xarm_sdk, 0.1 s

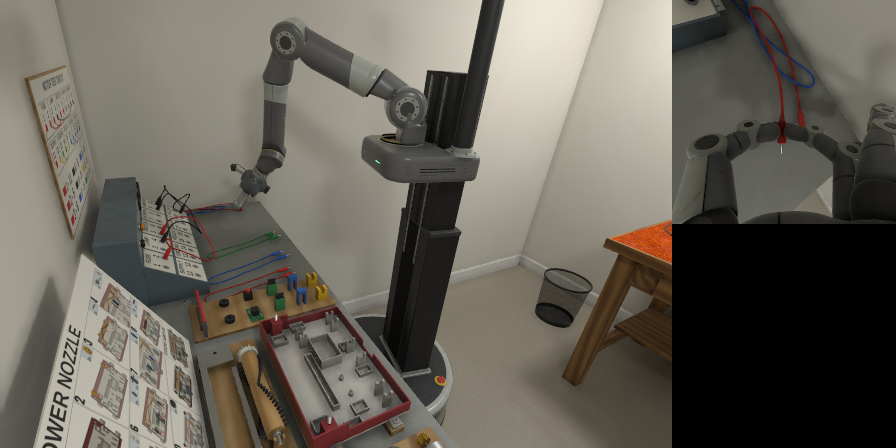R 570 -339 51, 48 -35 -81, -37 -91 17, 5, tips 0 -17 157, 30 115 165, 0 11 160, -30 109 169. Base. Camera 566 1036 609, -26 -87 -43, -96 26 6
arm.set_servo_cartesian([569.9, -339.1, 51.4, 168.1, -34.3, -15.4])
arm.set_gripper_position(26)
arm.move_thumb(0.0, -17.2, 157.5)
arm.move_index(30.3, 115.1, 165.2)
arm.move_middle(0.0, 10.7, 160.1)
arm.move_ring(-30.3, 109.1, 168.9)
base.move(0.0, 0.0, 0.0)

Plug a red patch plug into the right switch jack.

arm.set_servo_cartesian([568.3, -336.1, 94.4, 168.1, -34.2, -15.4])
arm.set_gripper_position(0)
arm.move_thumb(0.0, -13.9, 155.9)
arm.move_index(30.3, 110.6, 168.7)
arm.move_middle(0.0, 6.2, 158.2)
arm.move_ring(-30.3, 102.3, 172.7)
base.move(0.1, 0.0, 0.0)
